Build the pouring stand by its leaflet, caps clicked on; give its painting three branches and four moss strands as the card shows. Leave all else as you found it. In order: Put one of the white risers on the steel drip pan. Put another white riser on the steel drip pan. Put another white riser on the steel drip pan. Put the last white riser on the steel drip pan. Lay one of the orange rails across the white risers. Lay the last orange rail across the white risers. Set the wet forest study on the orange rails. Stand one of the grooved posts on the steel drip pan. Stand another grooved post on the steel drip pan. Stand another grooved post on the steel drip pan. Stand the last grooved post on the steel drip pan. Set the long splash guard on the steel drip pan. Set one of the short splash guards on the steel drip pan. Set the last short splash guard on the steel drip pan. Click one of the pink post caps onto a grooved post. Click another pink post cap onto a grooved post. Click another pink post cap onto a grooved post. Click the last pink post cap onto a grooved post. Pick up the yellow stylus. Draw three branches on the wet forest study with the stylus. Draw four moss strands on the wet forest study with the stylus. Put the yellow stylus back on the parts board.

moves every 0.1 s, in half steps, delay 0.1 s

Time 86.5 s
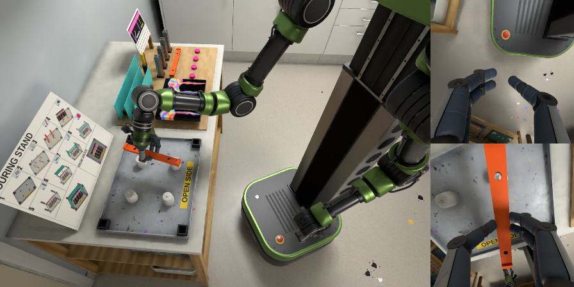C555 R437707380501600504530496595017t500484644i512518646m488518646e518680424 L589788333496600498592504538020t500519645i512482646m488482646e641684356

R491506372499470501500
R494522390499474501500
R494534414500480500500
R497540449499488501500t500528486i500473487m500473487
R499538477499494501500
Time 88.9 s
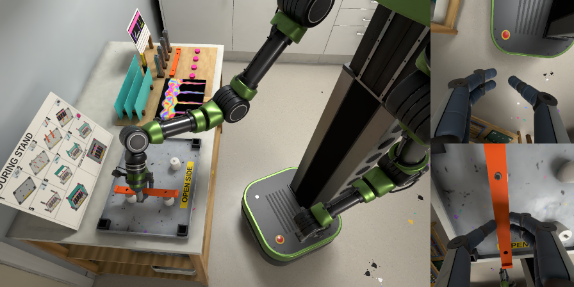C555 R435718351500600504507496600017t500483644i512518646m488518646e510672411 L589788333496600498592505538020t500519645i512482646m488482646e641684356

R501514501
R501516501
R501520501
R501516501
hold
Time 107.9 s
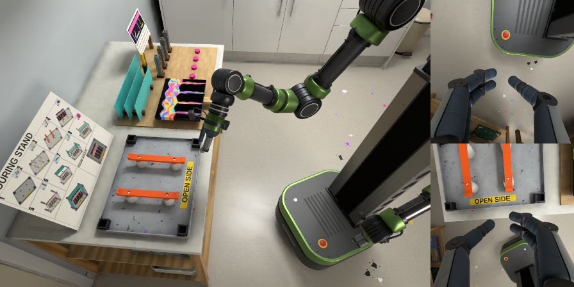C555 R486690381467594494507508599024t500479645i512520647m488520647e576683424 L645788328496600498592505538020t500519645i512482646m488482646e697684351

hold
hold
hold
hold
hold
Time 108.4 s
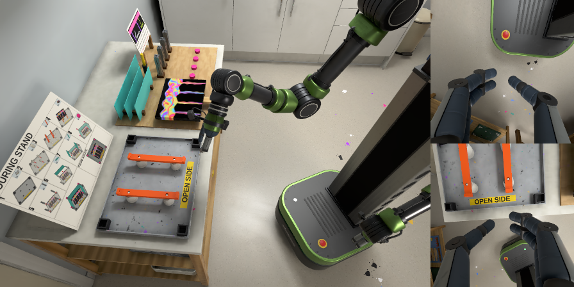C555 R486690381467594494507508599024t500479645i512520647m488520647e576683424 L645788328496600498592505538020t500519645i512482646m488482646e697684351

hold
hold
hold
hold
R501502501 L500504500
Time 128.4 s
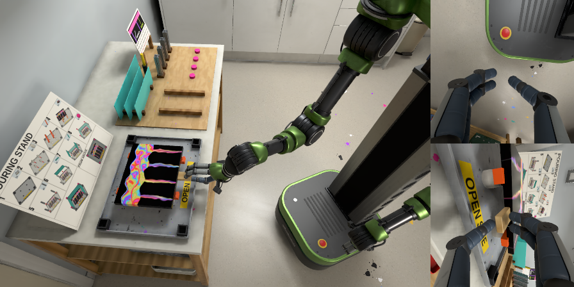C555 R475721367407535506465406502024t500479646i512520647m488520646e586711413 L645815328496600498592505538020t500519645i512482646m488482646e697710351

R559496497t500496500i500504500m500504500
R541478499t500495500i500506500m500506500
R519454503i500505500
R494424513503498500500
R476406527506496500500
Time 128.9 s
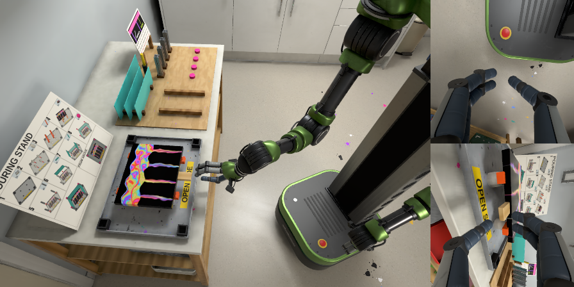C555 R484716367406535506465406502033t500474646i512525647m488525646e592713415 L645815328496600498592505538020t500519645i512482646m488482646e697710351

R456406549510492498500
R439420569514488496500
R424448588518486498500
R415470598521484497500
R414486606521484497500
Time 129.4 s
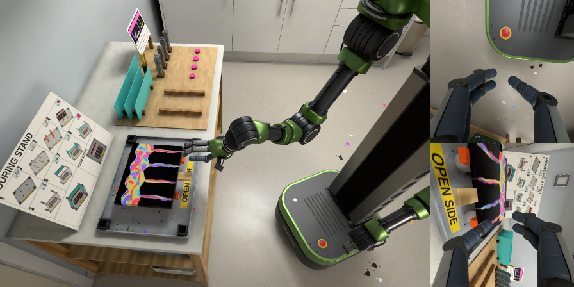C555 R470700381407536501464408488034t500474646i512525647m488525646e579708415 L645815328496600498592505538020t500519645i512482646m488482646e697710351

R416492607521484497500
R423496611523484499500
R426496613523482499500
R432496619521482497500
R438496621521484497500
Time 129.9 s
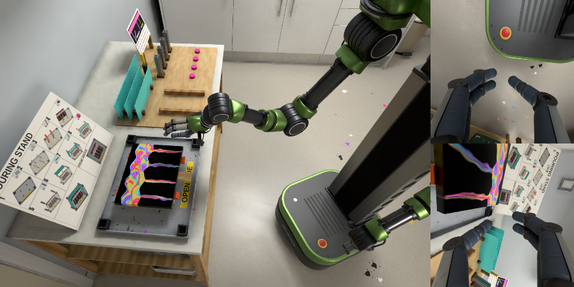C555 R452699406408538495465412468034t500474646i512525647m488525646e569705423 L645815328496600498592505538020t500519645i512482646m488482646e697710351

R447498626521484497500
R454498627521486497500
R459498630520486496500
R467498631521486495500
R474498632521486495500
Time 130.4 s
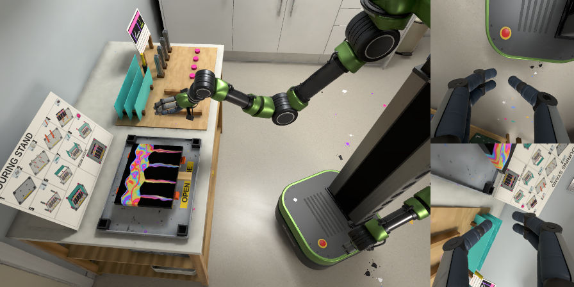C555 R441699433410542490467419451034t500474646i512525647m488525646e562701434 L645814328496600498592505538020t500519645i512482646m488482646e697710351

R482500634521488495500
R490500635521488495500
R495498635519488493500
R502498636519488493500
R508498636519488493500
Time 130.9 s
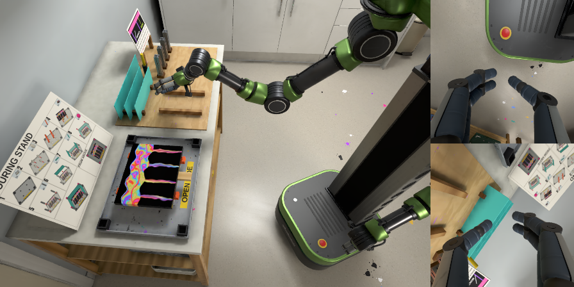C555 R438699460413548488469428437034t500474646i512525647m488525646e558698444 L645814328496600498592505538020t500519645i512482646m488482646e697710351

R516500635518490492500
R521500633518490492500
R526500633519490490500
R532502630519490490500
R537500630518490489500
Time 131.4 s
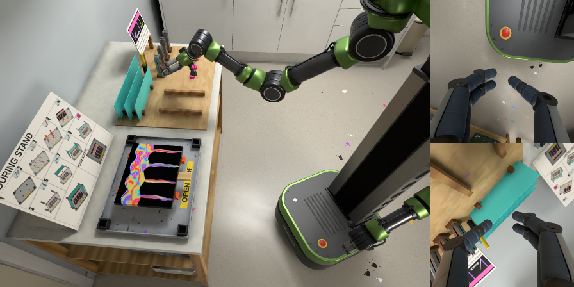C555 R442700493418556488471441424034t500474646i512525647m488525646e557694459 L645814328496600498592505538020t500519645i512482646m488482646e697710351

R543500626516492491500
R550500625518492489500
R555498624518492489500
R561500621516492488500
R566500618516492488500
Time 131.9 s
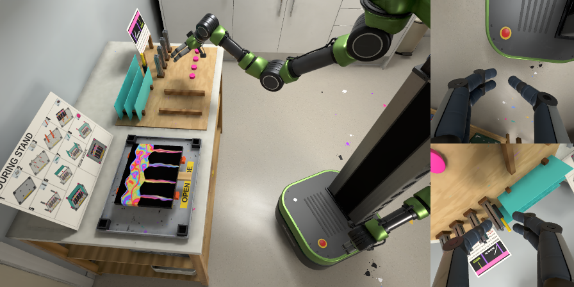C555 R451701518423563490472453416034t500474646i512525647m488525646e558691469 L645814328496600498592505538020t500519645i512482646m488482646e697710351

R569498615515492486500
R573498613515492486500
R577498612513494488500
R580500609513494488500
R581498607515494486500
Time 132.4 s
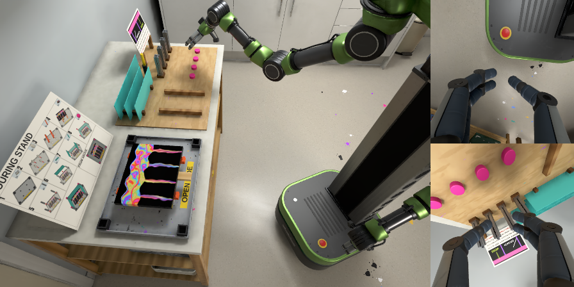C555 R466702544430571492474465410034t500474646i512525647m488525646e562688480 L645814328496600498592505538020t500519645i512482646m488482646e697710351

R584498607515494486500
R586500605515494486500
R587498604515494486500
R588500602515494486500
R590498601515494486500
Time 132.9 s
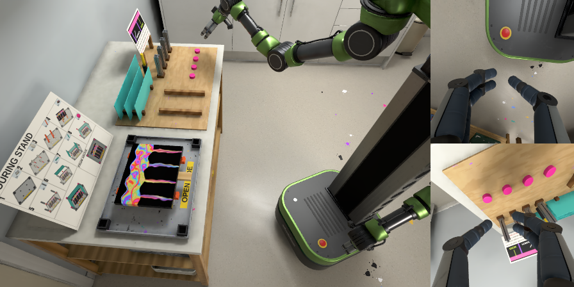C555 R485702567438579497475477406034t500474646i512525647m488525646e568684491 L645814328496600498592505538020t500519645i512482646m488482646e697710351

R591498600513494488500
R592498598513494488500
R591498594513494488500
R583498584513496488500
R557500556
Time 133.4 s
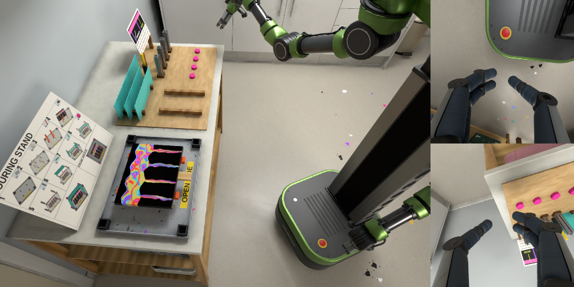C555 R506703591447585503479490403034t500474646i512525647m488525646e576678503 L645814328496600498592505538020t500519645i512482646m488482646e697710351

R529498528
hold
R501498499501500499500
hold
R503498500
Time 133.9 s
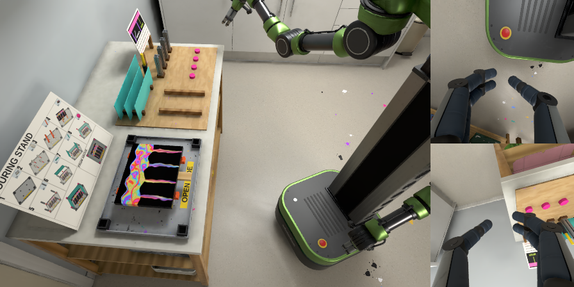C555 R509703595449586504479492403034t500474646i512525647m488525646e577677504 L645814328496600498592505538020t500519645i512482646m488482646e697710351

R516498515504498498500
R530498529505498497500
R530496527
R518496516
hold
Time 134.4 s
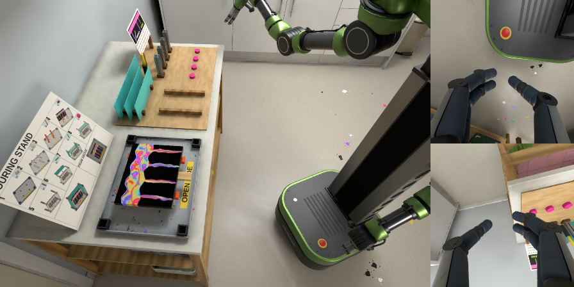C555 R514703599450586506480495402034t500474646i512525647m488525646e579676506 L645814328496600498592505538020t500519645i512482646m488482646e697710351

hold
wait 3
R501496496
hold
hold
R501498496
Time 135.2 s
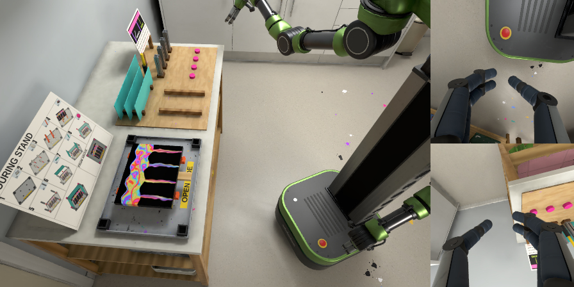C555 R513703599450586506480495402034t500474646i512525647m488525646e579676506 L645814328496600498592505538020t500519645i512482646m488482646e697710351

hold
hold
R501496499
R501488499e499486501 L501490499e501490499
R501472499e499470501 L501474499e501474499
R501456499e499456501 L501458499e501458499
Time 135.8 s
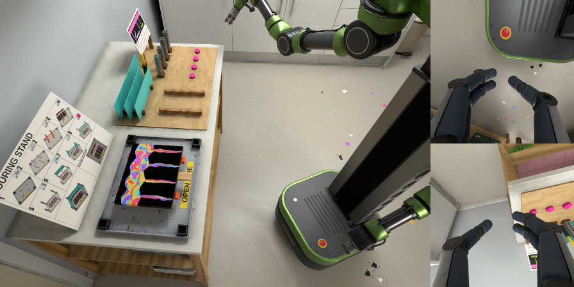C555 R513702599450587506480495402034t500474646i512525647m488525646e579675506 L645813328496600498592505538020t500519645i512482646m488482646e697709351

R501452499e499450501 L501454499e500454497
R501460499e499458501 L500462500e500462497
R501476499
hold
L501498499
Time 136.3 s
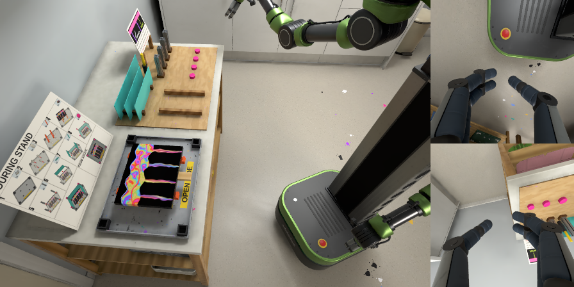C555 R513694599450587506480495402034t500474646i512525647m488525646e579668506 L645806328496600498592505538020t500519645i512482646m488482646e697702351

hold
hold
hold
B501499500
B507496503
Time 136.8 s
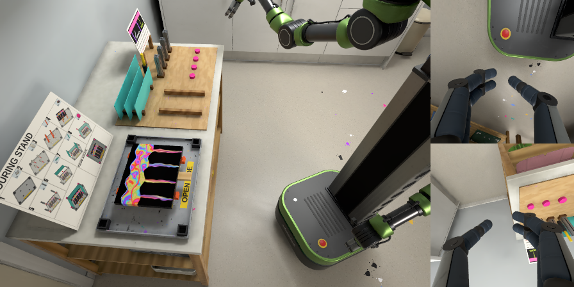C555 R513694599450587506480495402034t500474646i512525647m488525646e579668506 L645806328496600498592505538020t500519645i512482646m488482646e697702351

B518490509
B531483515
B541477520
B549472523
B554470525
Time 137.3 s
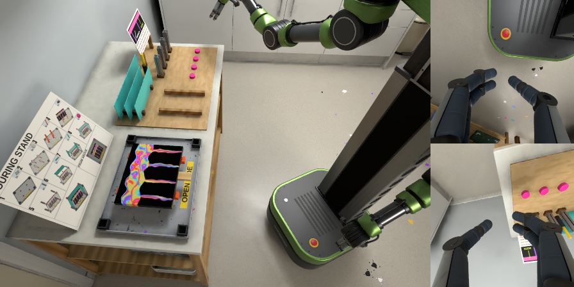C555 R482694592450586503486495401034t500474646i512525647m488525646e552667503 L629806329496600498590505544020t500519645i512482646m488482646e679702355

B555470526
B552471525
B547473523
B540478519
B529484514
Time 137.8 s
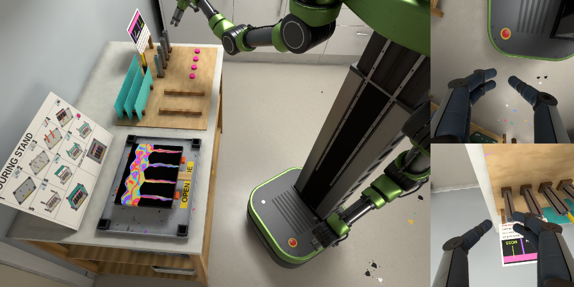C555 R438694580450587499493495400034t500474646i512525647m488525646e519668498 L606806330496600498586504551020t500519645i512482646m488482646e657702360

R508494500 B517490508
hold
hold
hold
hold
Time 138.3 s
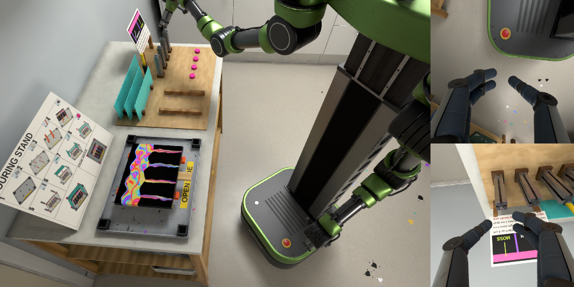C555 R429694577450586498495495400034t500474646i512525647m488525646e507668495 L601806330496600498585505553020t500519645i512482646m488482646e648702361

hold
hold
hold
L501500499
hold
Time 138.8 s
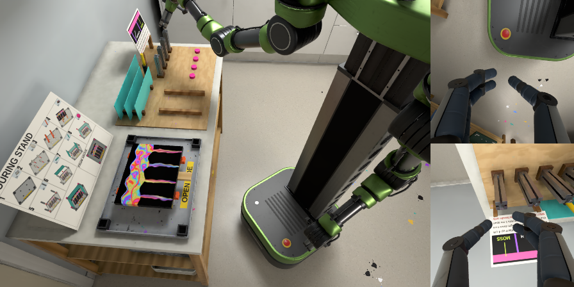C555 R428694577450587498495495400034t500474646i512525647m488525646e507668495 L600806330496600498585504552020t500519645i512482646m488482646e648702361

hold
hold
R500484497
R501476496
R500486494
R500512494
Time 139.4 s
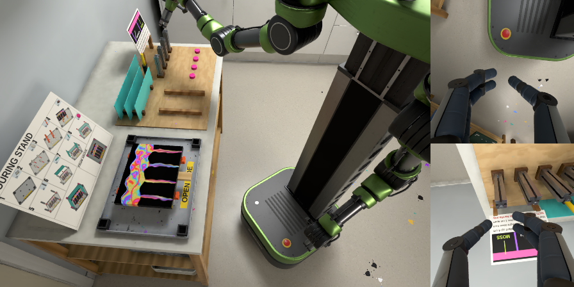C555 R428692577450586498495495400034t500474646i512525647m488525646e507667495 L600806330496600498585505552020t500519645i512482646m488482646e648702361

R501526496
R501526499
R501516499
R501508499
hold
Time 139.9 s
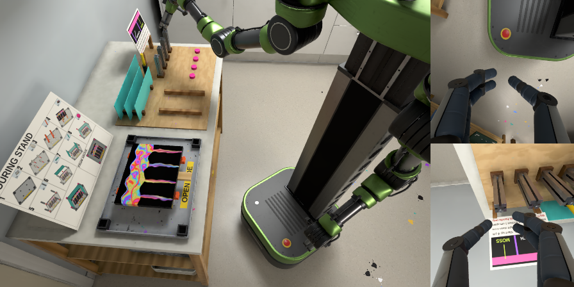C555 R428696576450587498496495400034t500474646i512525647m488525646e507668494 L600806330496600498585505552020t500519645i512482646m488482646e648702361

hold
hold
R503520500
R504544501
R504564501
R503568500t500505500i500495500m500496500
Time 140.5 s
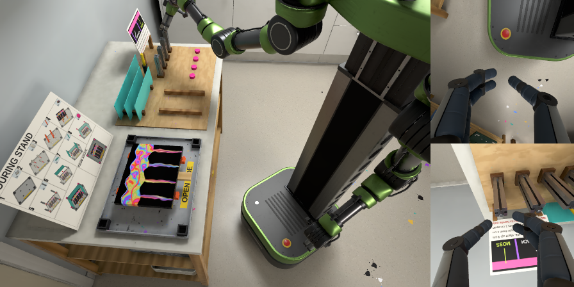C555 R428700576450587498496495400034t500474646i512525647m488525646e508669494 L601806330496600498585505552020t500519645i512482646m488482646e648702361

R504562498t500506500m500495500
R503550497t500506500i500495500
R501530499t500506500i500495500m500495500
R501514499t500506500i500495500m500495500
Rt500506500i500495500m500495500
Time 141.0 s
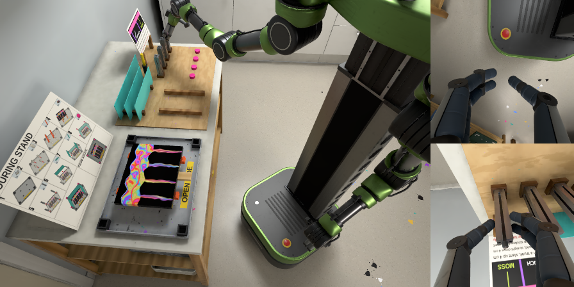C555 R428713576450586498496495400022t500481646i512520647m488520647e509672493 L601806330496600498585505552020t500519645i512482646m488482646e648702361

Rt500507497i500495498m500496498
Rt500519491i500485494m500486495
R501496499t500530482i500476488m500477489
R501478499t500532480i500473487m500474488
R501454499t500531481m500473488
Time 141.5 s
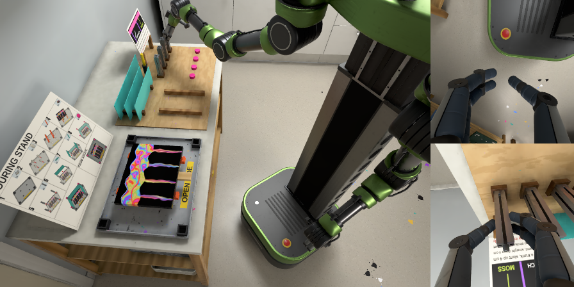C555 R428713576450587498495495400017t500484645i512519646m488519646e509672493 L601806330496600498585505552020t500519645i512482646m488482646e648702361

R503424497t500530483
R502402494i500472487
R499384486500498500500
R497372476500496500500
R496368462500492500500
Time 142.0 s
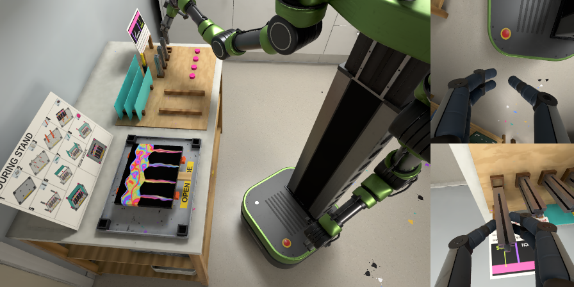C555 R428695575450586498496495400017t500485644i512519646m488519646e507669494 L601806330496600498585505552020t500519645i512482646m488482646e648702361

R496372448500490500500
R494384428500486500500
R491398411500484500500
R489422392499480499500
R486444378499478499500
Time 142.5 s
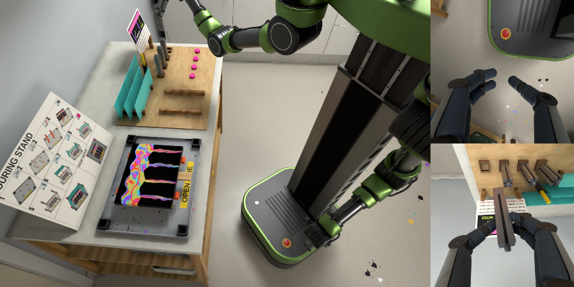C555 R427671563450586495503496400017t500485644i512519646m488519646e504667493 L601806330496600497585505552020t500519645i512482646m488482646e648702361

R485470369499474499500
R485488366499474501500
R485502363497474500500
R485510363497474500500
R485516363499474499500
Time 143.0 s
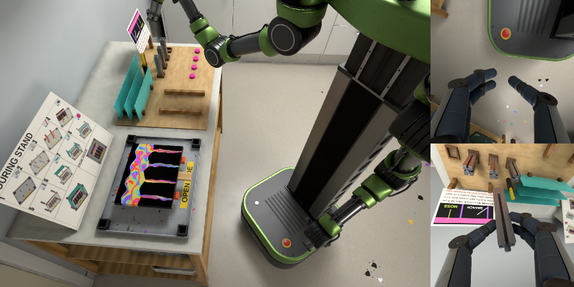C555 R423665536452586486521496402017t500485644i512519646m488519646e501674483 L600806330496600498585505552020t500519645i512482646m488482646e648702361

R484518365500474500500
R485518363499474499500
R484516365499476499500
R485516363499476499500
R485516366499476501500t500529484m500472487
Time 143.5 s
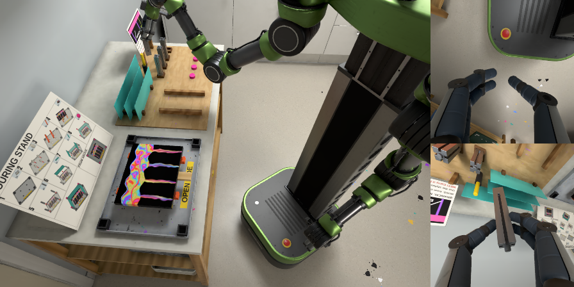C555 R419668506456587477539495408017t500485644i512519646m488519646e500682470 L600806330496600498585505552020t500519645i512482646m488482646e648702361

R486516365499474501500
R485516366499474501500
R485514366500474500500
R485516366499476499500
R485514366500476500500
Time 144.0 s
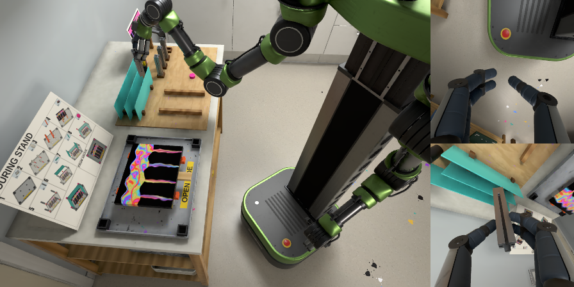C555 R416673476461587469555495417017t500485644i512519646m488519646e500688457 L600806330496600498585504552020t500519645i512482646m488482646e648702361

R486516365500476500500
R486514365500474500500
R485514366499474501500
R485516366497474500500
R486516365497476500500
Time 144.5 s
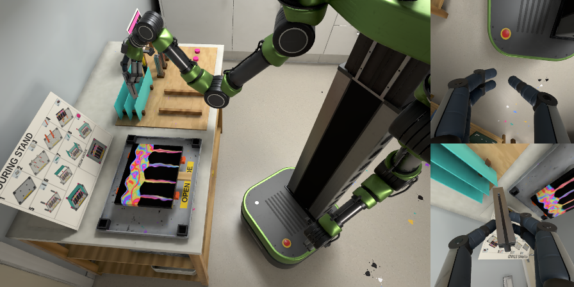C555 R411677443468587462571495430017t500485644i512519646m488519646e499691441 L600806330496600498585504552020t500519645i512482646m488482646e648702361

R486514365500476500500
R485514366500476500500
R485514366500476500500
R485514366499476501500
R486516365499476501500
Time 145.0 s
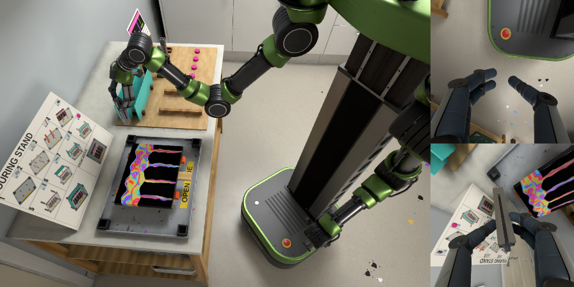C555 R408681414476587457583495444017t500485644i512519646m488519646e498691429 L600806330496600498585504552020t500519645i512482646m488482646e648702361

R485516366499474501500
R485514366500474500500t500528485
R484514365500476500500
R484514365499476501500
R485516366499476501500
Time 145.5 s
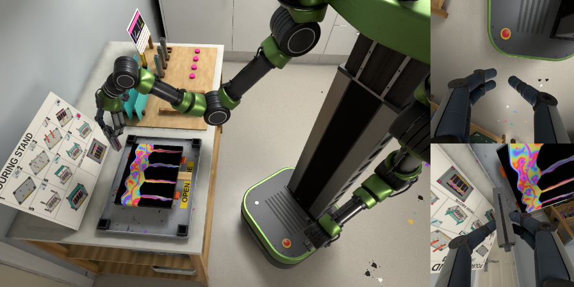C555 R405685387484587453591495459017t500485644i512519646m488519646e496688420 L600806330496600498585504552020t500519645i512482646m488482646e648702361

R485516366499476501500
R485516366499476501500
R485518366499476501500
R485520366500476500500
R485524369500476500500
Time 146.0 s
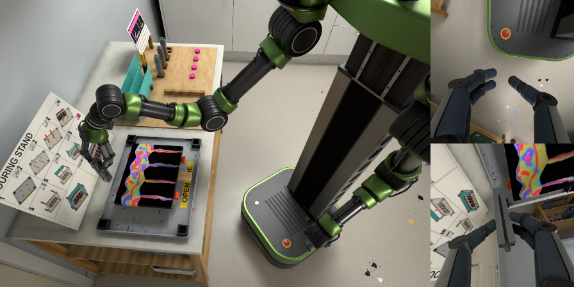C555 R401689354494587451598495479017t500485644i512519646m488519646e491679405 L601806330496600498585504552020t500519645i512482646m488482646e648702361

R485528372499478501500
R486536389499480501500
R489540410499484501500
R494542444499490501500
R498538472
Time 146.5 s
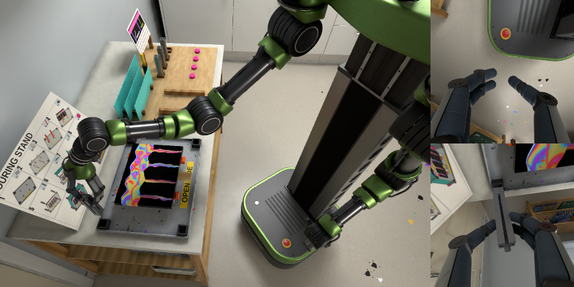C555 R398697329502587450600494494017t500485644i512519646m488519646e488668395 L601806330496600498585504552020t500519645i512482646m488482646e648702361

R500532494t500528486i500471486m500472486
R500522500
R500514503
R501508501
hold
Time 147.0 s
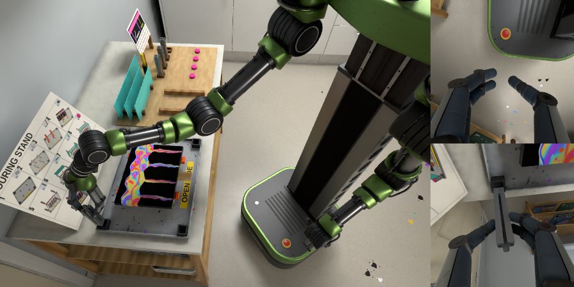C555 R397704327502587450600495495017t500484645i512518646m488518646e488669395 L601806330496600498585505552020t500519645i512482646m488482646e648702361

hold
hold
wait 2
R502498504
hold
hold
